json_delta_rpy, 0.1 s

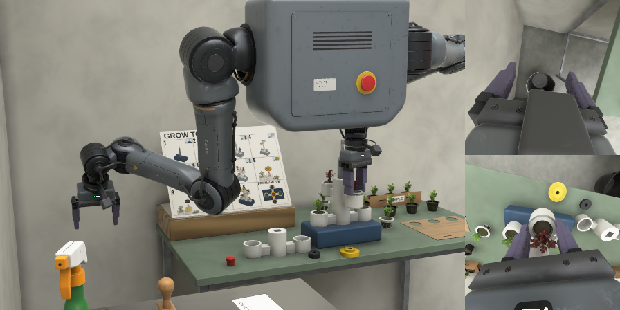R 371 -302 186, 0 0 -100, -36 93 0, 47. L 448 460 151, 43 0 -90, 0 -100 0, 94. Base. Camera -1192 606 624, 93 -31 -18, -32 -95 -2

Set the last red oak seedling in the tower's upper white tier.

{"right": {"position": {"x": 0.3, "y": 0.1, "z": -0.3}, "grip": 0.70}}
